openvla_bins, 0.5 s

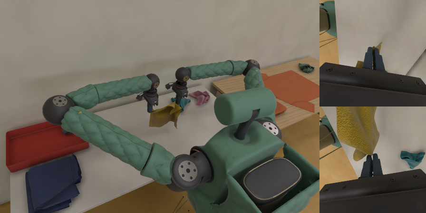R 117 -29 1366, -9 76 65, -47 -60 64, 4. L -62 22 1282, -9 76 65, -47 -60 65, 4. Base. Camera 1990, 9 -76 -65

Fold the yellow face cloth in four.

128 128 128 128 127 127 13 128 130 127 129 127 127 0 128 128 128
